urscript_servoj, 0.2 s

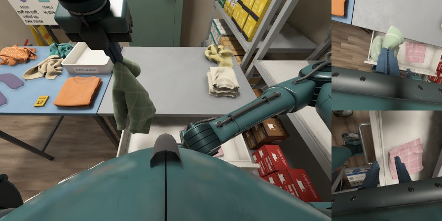R joints 80 26 -111 137 54 -85 17, 267 -75 881, 21 0 -98, 97 16 20, 34. L joints 114 39 -84 120 96 -96 -99, 405 120 1165, 36 1 -93, 0 -100 0, 2. Torso joints 428. Base. Head 0 53. Camera 104 0 1348, 61 0 -79, 0 -100 0
servoj([1.3948, 0.4582, -1.9383, 2.3916, 0.9425, -1.4843, 0.2985]) # right
rq_move(176) # right
servoj([1.9872, 0.6865, -1.4684, 2.0943, 1.6708, -1.6727, -1.7240]) # left
rq_move(251) # left
set_torso([0.428])
set_base([0.000, 0.000, 0.0000])
set_head([0.0003, 0.9187])

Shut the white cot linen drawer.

servoj([1.2987, 0.4228, -2.0008, 2.4033, 0.8178, -1.5103, 0.4364]) # right
rq_move(172) # right
servoj([2.0060, 0.6939, -1.4576, 2.0821, 1.6544, -1.6797, -1.7452]) # left
rq_move(255) # left
